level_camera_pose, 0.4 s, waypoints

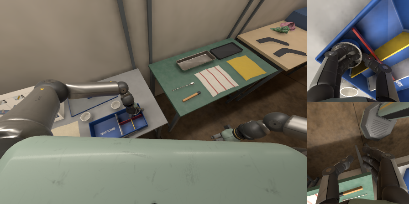R 404 681 98, -14 99 -4, -94 -15 -30, 21, tips 0 -20 144, 23 19 146, 0 19 146, -23 19 147. L -158 776 315, 0 100 0, -33 0 -94, 2, tips 0 17 145, 23 -13 147, 0 -2 144, -23 -14 146. Base. Camera 822, 0 88 47, 100 0 0
R601670274486599496406485470021t500500500i500500500m500500500r500500500 L460694329500600500467500406002t500500500i500500500m500500500r500500500 B500500500

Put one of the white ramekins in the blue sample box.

R601670274486599496406485470022i500499500 L461694329500600500467500406007t500503500i500496499m500496501r500496499
